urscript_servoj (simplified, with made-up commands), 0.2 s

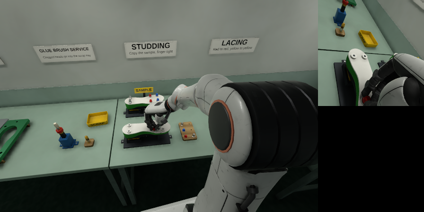R joints 9 2 127 40 43 -98, 535 44 140, -1 1 -100, 76 65 0, 0, tips 18 55 175, 35 80 178, 8 71 175, -14 61 80, -31 60 72. Torso joints 538. Base. Camera 22 138 762, 73 -17 -67, -22 -97 0
servoj([0.1549, 0.0378, 2.2168, 0.6896, 0.7448, -1.7159])
rq_move(255)
set_thumb([0.018, 0.055, 0.175])
set_index([0.035, 0.080, 0.178])
set_middle([0.008, 0.071, 0.175])
set_ring([-0.014, 0.061, 0.080])
set_little([-0.031, 0.060, 0.072])
set_torso([0.538])
set_base([0.000, 0.000, 0.0000])

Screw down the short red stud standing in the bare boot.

servoj([0.0906, -0.0392, 2.3047, 0.6955, 0.5074, -1.3586])
set_thumb([0.025, 0.079, 0.166])
set_index([0.031, 0.065, 0.173])
set_middle([0.008, 0.064, 0.172])
set_little([-0.030, 0.059, 0.073])
set_base([0.000, 0.000, -0.0001])
